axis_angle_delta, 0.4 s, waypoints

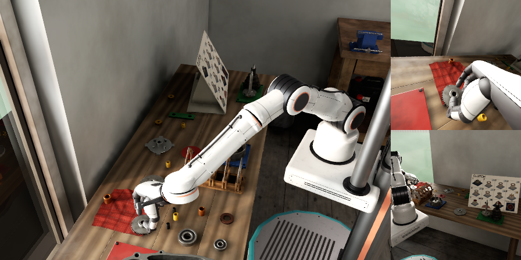R 523 610 33, 13 18 -97, 86 -50 2, 19, tips 24 38 155, 24 95 156, 9 62 105, -14 57 94, -30 55 84. Base. Camera -31 1226 1008, 40 -70 -59, -86 -51 1

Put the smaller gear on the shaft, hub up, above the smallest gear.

position: 0.4 0.0 -2.6; rotation: 1.00 -0.04 0.00 0.6; gripper: 1.9; thumb: -0.1 0.0 0.0; index: 0.0 0.0 0.0; middle: 0.0 0.0 0.0; ring: 0.0 0.0 0.0; little: 0.0 0.0 -0.1
base: 0.0 0.0 0.0
